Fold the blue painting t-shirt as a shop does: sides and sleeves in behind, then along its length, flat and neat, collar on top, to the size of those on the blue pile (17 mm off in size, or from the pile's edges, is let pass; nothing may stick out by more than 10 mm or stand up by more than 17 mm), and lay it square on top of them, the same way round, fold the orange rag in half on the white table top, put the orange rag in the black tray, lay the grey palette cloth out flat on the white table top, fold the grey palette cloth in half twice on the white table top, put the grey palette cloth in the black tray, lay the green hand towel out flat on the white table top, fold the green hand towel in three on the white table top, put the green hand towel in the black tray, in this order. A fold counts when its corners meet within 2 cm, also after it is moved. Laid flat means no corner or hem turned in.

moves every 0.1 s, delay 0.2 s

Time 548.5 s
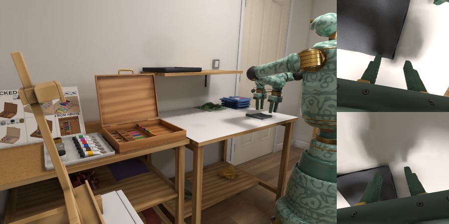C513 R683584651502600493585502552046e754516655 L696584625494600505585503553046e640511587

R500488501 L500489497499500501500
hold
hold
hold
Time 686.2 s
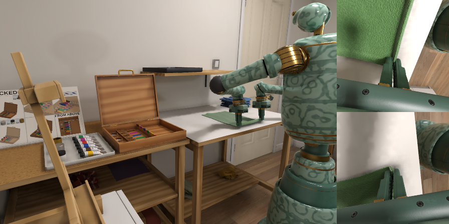C513 R662591590507599487552485416005e730540598 L612591560509599488552485416005e565522509

hold
R505499495500500499540 L502500493499500500540
R508499490500500499540 L505499489499500500540
R509498488500500499532 L507498487499500500532
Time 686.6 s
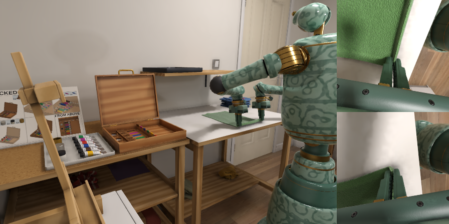C513 R662591590508599485552483416005e730541598 L613591559509599486552483416005e566522510

R508498489 L507497488
R504498493
L501499497
hold
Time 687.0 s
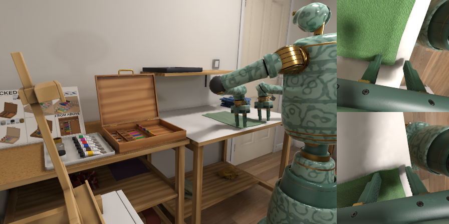C513 R665590586509599485552483416050e733540598 L615590555509599486552483416045e565522508

hold
hold
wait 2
R500492500504500503500 L500492501504500503500
R499483501508500505500 L500484502509500505500
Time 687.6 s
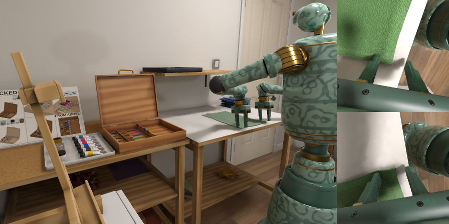C513 R665590586509598485552483416050e733540599 L615590554509598485552482416050e564522508

R499479502510500506500 L499480501510500506500
R499480502510500506500e505495503 L499479501510500506500
R498479504512500507500e505496502 L498479504511500507500
R496478506513500508500 L496478507513500508500
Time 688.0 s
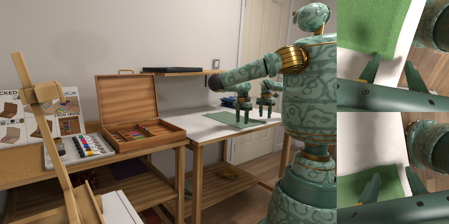C513 R665584586502600497553496415050e735538600 L615584555502600497553496415050e563519507

R495477507514500508500 L495477507514500508500
R495477507514500508500 L496477507514500508500
R496477507514500508500 L496477508514500509500
R496477507514500508500 L496477508514500509500
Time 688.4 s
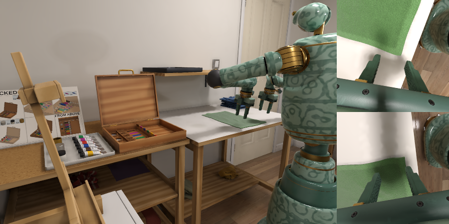C513 R663574589490598516552519417050e736536601 L613574557490598516552519417050e560514506

R496476507514500509500 L496476507514500509500
R496477507513500508500 L496478506512500508500
R498486504508500505500e499500500 L498485504508500505500
R499495501e500503498
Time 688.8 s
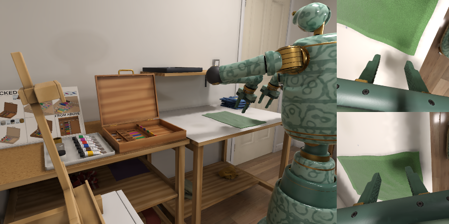C513 R661564592477591536547542423050e737533603 L611564561478591536548542423050e560509507

Re500502499
hold
hold
hold
hold
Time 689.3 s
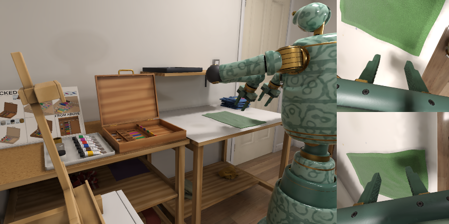C513 R661562593475588540546547425050e736533603 L611562561475588540547547425050e560508508

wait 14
R501513497496500497490 L501512498495500497490
R502526494491500494500 L503525495490500494500
R502531492488500493500 L504530494488500493500
R502530492488500493500 L504529494489500493500
R503529492488500493500 L504529494489500493500
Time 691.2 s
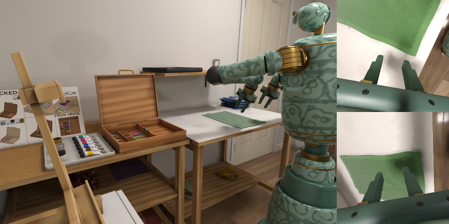C513 R661567592479592534548540422040e737535602 L611567561479592534549539422040e560510507

R503529492488500493500 L504529494488500493500
R502529492488500493500 L505529494488500492500
R502529492489500493500e497512491 L504527494489500493500
R502525495493500496500e499513490 L502524496493500496500
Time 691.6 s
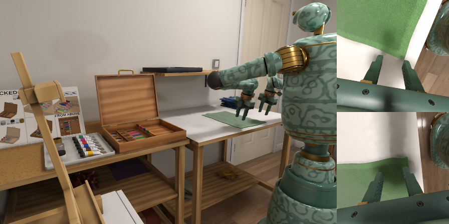C513 R662580588489598517551520417040e737539599 L613580558489598517552520417040e562516507

R501520498 L501520498
R500513499 L501513499
R500507500 L500507500
R500504500 L500504500
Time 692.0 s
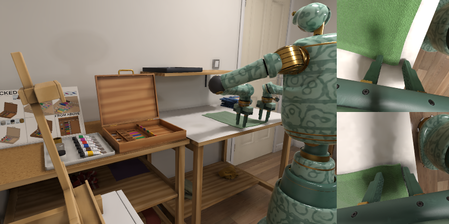C513 R663591586496600506552508415040e736543596 L614591557496600506553508415040e564522506

R500503500 L500503500
L500502500
hold
hold
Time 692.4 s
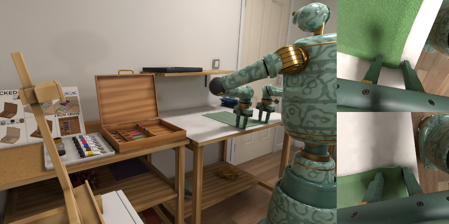C513 R663594586496600507552508415040e736545595 L614593557496600506553508415040e564523506

R501501500500500500497 L500501500500500500497
hold
R500502501500500500497 L500501500500500499497
R499502502 L499501502
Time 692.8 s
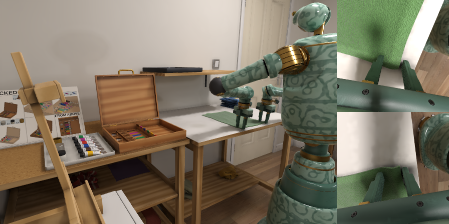C513 R663594586495600507552508415037e736545594 L614593557495600507553508415037e564523506

R498501503500500500497 L498501502500500500497
R498501505 L498501504
R497501505500500500497 L498501504500500500497
R497501505 L497501504
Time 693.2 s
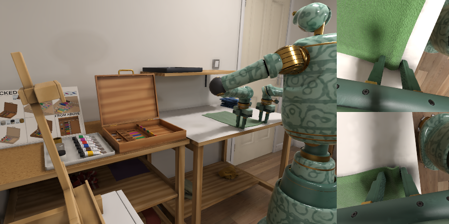C513 R662594587496600506553508415032e736545595 L614593558496600507553508415031e564523506

R498501504501500500497 L498501504500500500497
R498501504 L497501505
R498501504500500500497 L497501504500500500497
R497501504 L497501504
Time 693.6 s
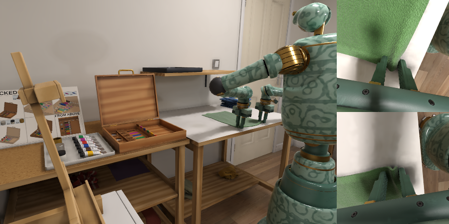C513 R662594588496600507553508415025e735544595 L613593559496600507553508415023e564523506

R498501503500500500497 L498501503500500500497
hold
R500501501500500500497 L499501501500500500497
hold
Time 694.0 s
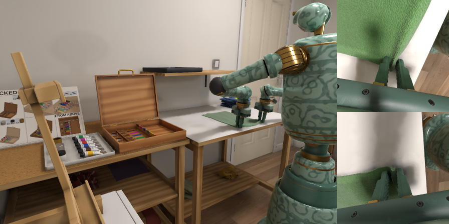C513 R661594589496600507553508416017e735544595 L612593560496600506553508415016e564523507

R500501500500500500497 L500501500500500500497
hold
R501501499500501500497 L501502499500500500497
hold
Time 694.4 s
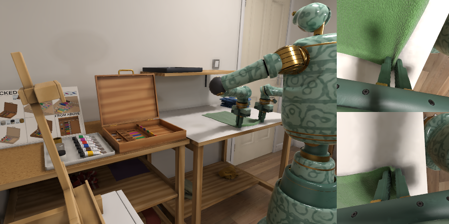C513 R661594590495600507553508416012e735544595 L612593560496600507552508415009e564523507

hold
R500502499499500499497
hold
hold
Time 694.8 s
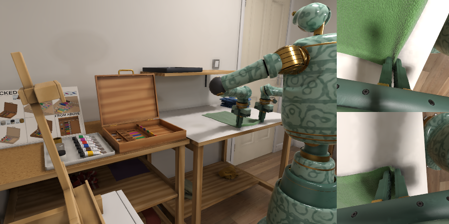C513 R661594590495600507552509415006e735544595 L612593560496600507553508415006e564523507

R502493499500500501500 L502494498500500500504
R503485498501500501497 L503486497501500500500
R503480498502500501504 L504481497501500501504
R504480498 L505480496501500501500
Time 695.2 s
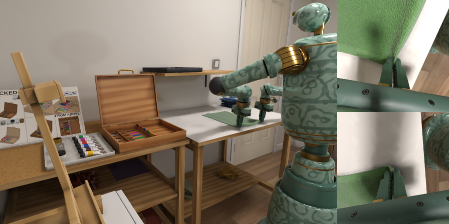C513 R661592590495600507552509415005e735544596 L612592560496600508552509415005e564523507

R507481496502500501500 L507481494502500501500
R510482493502500501500 L510482492502500502500
R512482490502500501500 L512482491503500502500
R512482490502500501500 L512482491503500502500
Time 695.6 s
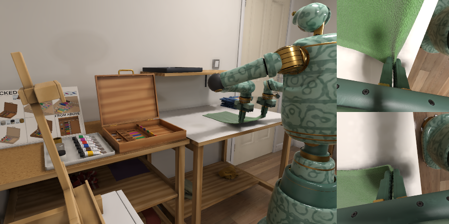C513 R663584588493599510552512416005e736540599 L615584558494599510552512416005e563518507

R512483491503500501500e508493503 L511483491
R512483491503500502500e507493503 L512483490502500501500
R512484489e506492505 L513484489502500502500
R512486486502500501500 L513486487502500502500
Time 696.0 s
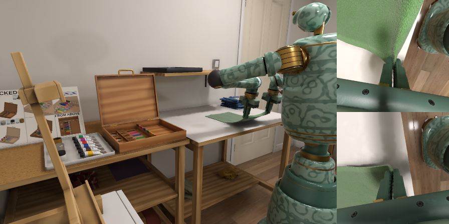C513 R669576584491599514552517416005e740536601 L620576554492599514552516416005e563514510

R512487486502500501500 L512487486502500501500
R511488486502500501500 L511488486502500501500
R507492491 L507492491
R503497497
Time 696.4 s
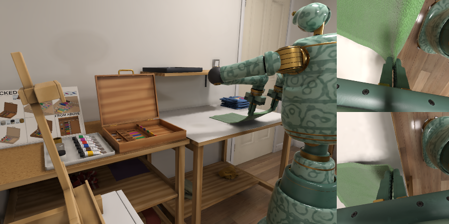C513 R674570579489598517552520417005e742532603 L625570549490598517552520417005e563510513

hold
R500500500
hold
hold
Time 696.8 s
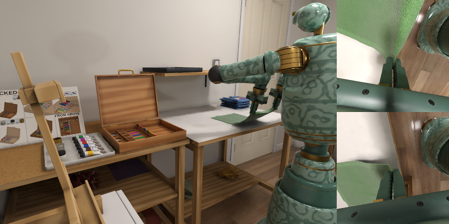C513 R675569577489598517552521417005e742531604 L626569547489598518552521417005e564509515

hold
B501500500
B504500500
B510500500
L500500500 B517500500
B522500499
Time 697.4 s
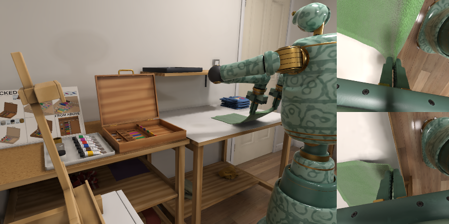C513 R675569578489598518552521417005e742531604 L626569548489598518552521417005e564509516

B523500499
B523500500
B521500500
B516500500
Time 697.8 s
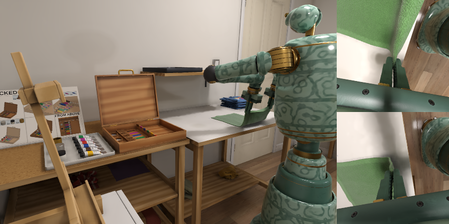C513 R670569586489598517552521417005e737531611 L621569556489598518551521417005e559509523

B510500500
hold
hold
hold
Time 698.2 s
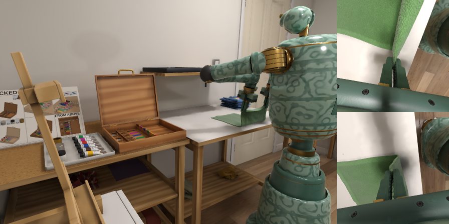C513 R666569592489598517552521417005e734531618 L618569561489598518551521417005e556509529

hold
hold
hold
R500500500 L500500500
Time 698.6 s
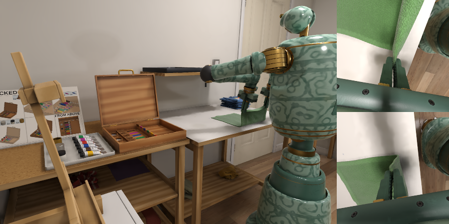C513 R667569591489598517552521417005e734531618 L618569561489598518551521417005e556509529

R498503504497500498500 L498503504497500498500
R495507508493500496500 L495507508493500496500
R494509510491500495500 L494509511492500495500
R494509511492500495500 L494509511492500494500
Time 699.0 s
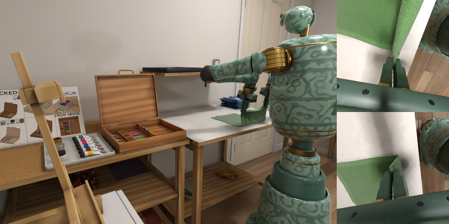C513 R666570592491599514552517416005e734531618 L617570562491599514552517416005e555509529

R494508511492500495500 L494508510492500494500
R494508510492500495500 L494508510492499495500
R494508510492500495500 L494508510492499495500
R494508511492500495500 L494508510492500495500
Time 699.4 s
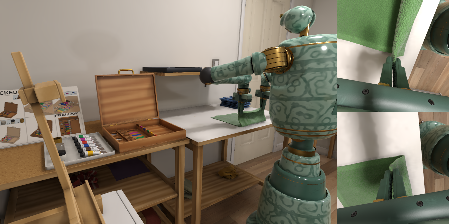C513 R663574597499600502553502415005e732531617 L615574567499600502553502415005e555511526

R494509510492500496500 L494509510492500495500
R495510510493500496500 L494510510493500496500
R495510510494500496500 L494510510494500496500
R494509509494500496500 L495510509494500496500
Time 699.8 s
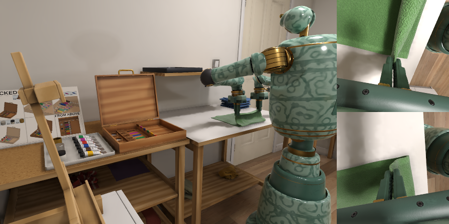C513 R660578602506599490553488416005e729532618 L612578571507599490553488416005e556513527

R494509509494500496500 L495510509493500496500
R494510509494500496500e488506497 L494509509494500497500
R495510509494500497500 L495509508495500497500
R496509507495500497500 L496510506495500497500
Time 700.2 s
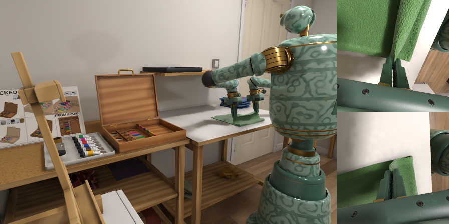C513 R658582606513597481552477418005e724533617 L609582576513597480551476418005e559516530

R497509506496500497500 L496509506495500497500
R497509505496500497500 L496508506495500497500
R498506503 L498505504
R500501501499500500500
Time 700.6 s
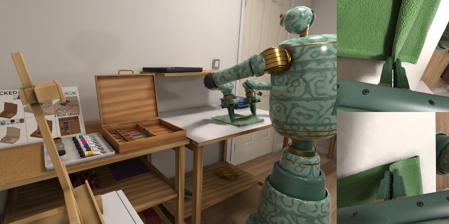C513 R656586609517595473550468420005e719535616 L607586579517595473550468420005e562519533

R501499500 L500500499
hold
hold
hold
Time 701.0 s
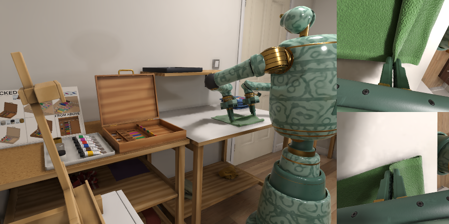C513 R656587610518594471550466420005e718535616 L607587579518594471550466420005e563519534

R499501501499500499500 L499500501499500500500
R498502503 L498501503
R497502505 L498502503499500499500
R498502505499500500500 L498502503
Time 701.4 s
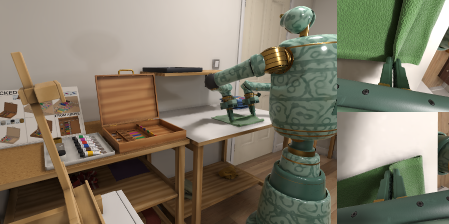C513 R655588610518594470550465421005e717535616 L607588580518594471550466420005e563519534

R498502504499500499500 L498502503499500499500
R498502505 L498502503
R497503505499500499500 L498503504499500500500
R498502504 L498502503499500500500
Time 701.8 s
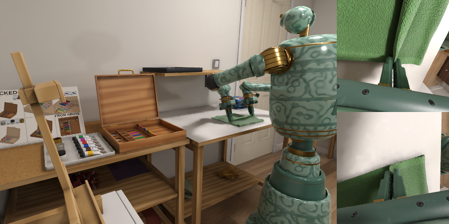C513 R654589612519593469549464421005e715535616 L606589581519593469549464421005e564520535

R499501502 L499501501
L499500500
hold
hold
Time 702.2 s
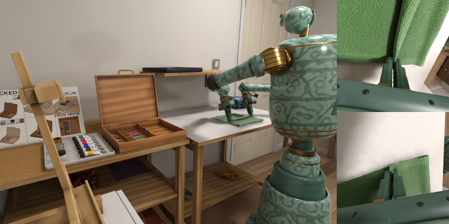C513 R653590614520593468549463421005e713535615 L605590582519593469549463421005e565521536

R500500501 L499499501
R499500502 L499499502
R499499502
L500500500
hold
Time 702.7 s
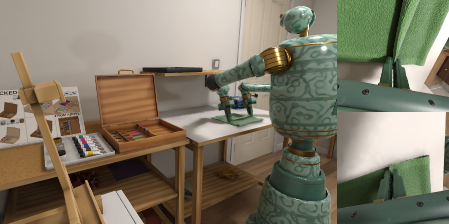C513 R653590614520593468549463421005e713535615 L605590583519593469549463421005e566521536

hold
hold
R498497504500500500540 L498496504500500500540
R495493507500500500540 L495493507500500500540
R494491509500500500538 L494492509500500500540
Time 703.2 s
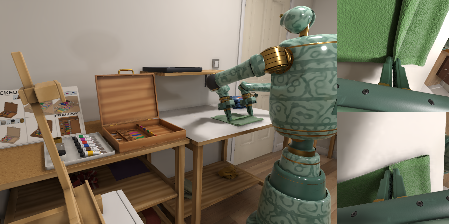C513 R653590614520593469549463421005e713535615 L605590583519593469549463421005e566521536

R495492508 L495493508500500500514
R497495505 L497495505
hold
L500499500
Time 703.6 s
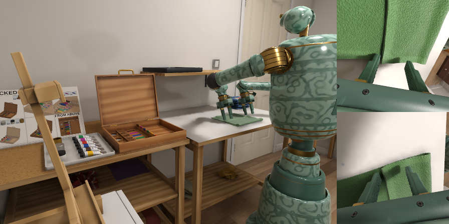C513 R651587618520593468549463421050e710532616 L602587586520593469549463421050e566519538

hold
hold
R496500508503500502490 L495499508503500502490
R491499515506500504500 L491499517506500503500
R489498518507500504500 L489499520507500504500
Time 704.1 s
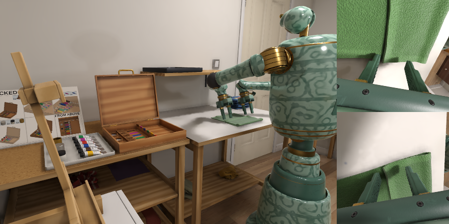C513 R650587619520593469549463421050e709532617 L602586587519593469549463421046e567518538

R489498519507500504500 L489499520507500505500
R490498519508500505500 L489499520508500505500
R490499519508500505500e496504496 L488499520508500504500
R488500521507500504500 L488500521506500504500
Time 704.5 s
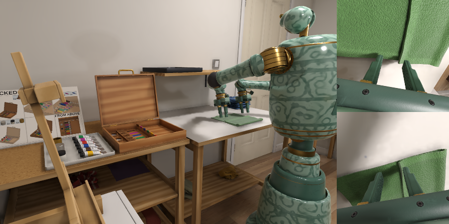C513 R645586627514597478551474418040e707532616 L597586596513597478551475418040e568518540

R486502523505500503500 L487502522505500503500
R485503524505500503500 L486503523505500503500
R485503525505500503500 L486503523505500503500
R485503525505500503500 L487502523505500503500
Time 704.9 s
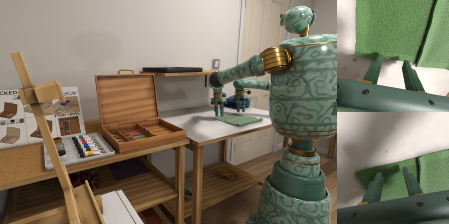C513 R640587636508599487552484416040e703532615 L591587605508599487552484416040e571517543

R486503523505500503500 L488502521505500503500
R491501515 L492501514
hold
hold
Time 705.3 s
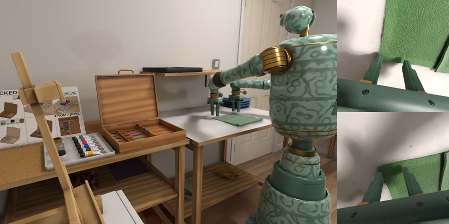C513 R634588646504600493553492415040e695529614 L586588614505600493553492415040e577518547

hold
R500500500
hold
R499501500 L500501501
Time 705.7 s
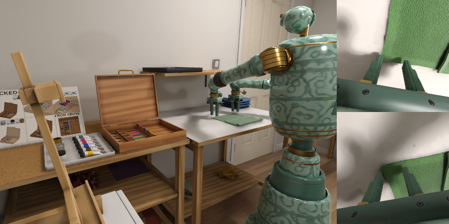C513 R633588647504600493553492415040e694529613 L585588615504600493553492415040e578518548

R499504502 L499505502
R499507503 L498507503
R499508504 L498508504
R499507503 L499507504
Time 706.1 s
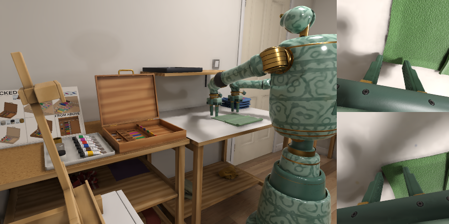C513 R633590647504600493553492415040e693528613 L585589616504600493553492415040e579518549

R499506501 L500505502
R500505500 L500504500
R500505499 L500505499
R500504499 L500504499
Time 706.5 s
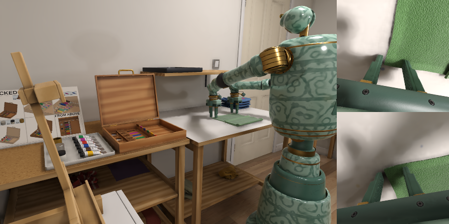C513 R633593649504600493553492415040e690528612 L584592617504600493553492415040e583519551

hold
hold
hold
R500501500500500500497 L500501500500500500497
L500502499
